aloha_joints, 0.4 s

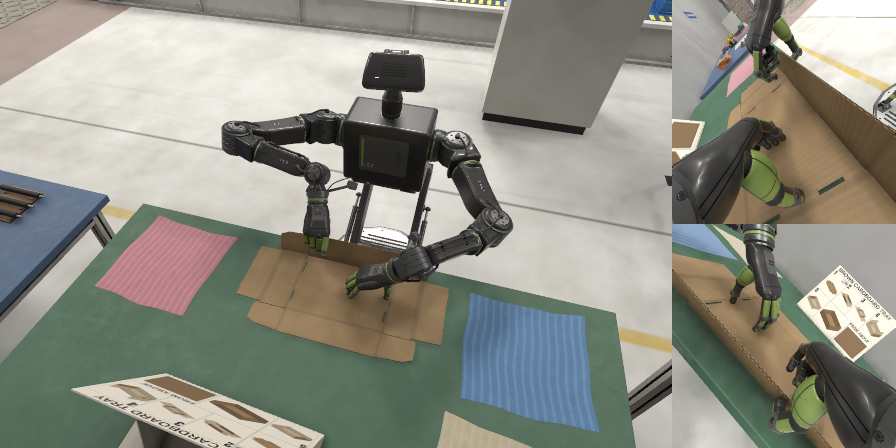R joints 107 44 -100 128 57 -67 74, 454 -86 46, 15 4 -99, 94 32 16, 25, tips 17 19 107, 17 75 108, 6 44 74, -10 40 66, -22 39 60. L joints 83 30 -72 73 108 -77 -49, 538 80 17, 1 -1 -100, 0 100 -1, 76, tips 15 -1 124, 21 -93 125, 4 -92 125, -12 -93 122, -27 -93 108. Torso joints 240. Base. Camera 1198 216 1014, -64 -23 -73, -31 95 -2
[1.452, 0.523, -1.248, 1.278, 1.876, -1.343, -0.856, 0.80, 0.015, -0.001, 0.124, 0.021, -0.093, 0.125, 0.004, -0.092, 0.125, -0.012, -0.093, 0.122, -0.027, -0.093, 0.108, 1.874, 0.775, -1.742, 2.229, 0.998, -1.175, 1.298, 0.26, 0.017, 0.019, 0.107, 0.017, 0.075, 0.108, 0.006, 0.044, 0.074, -0.010, 0.040, 0.066, -0.022, 0.039, 0.060, 0.240, 0.000, 0.000, 0.000]

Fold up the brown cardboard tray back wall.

[1.434, 0.520, -1.258, 1.272, 1.872, -1.341, -0.866, 0.83, 0.014, 0.001, 0.124, 0.021, -0.092, 0.125, 0.005, -0.098, 0.127, -0.012, -0.093, 0.122, -0.028, -0.094, 0.107, 1.886, 0.728, -1.728, 2.126, 1.067, -1.205, 1.279, 0.26, 0.016, 0.019, 0.107, 0.017, 0.075, 0.108, 0.006, 0.044, 0.075, -0.010, 0.040, 0.067, -0.021, 0.039, 0.060, 0.239, 0.000, 0.000, 0.000]
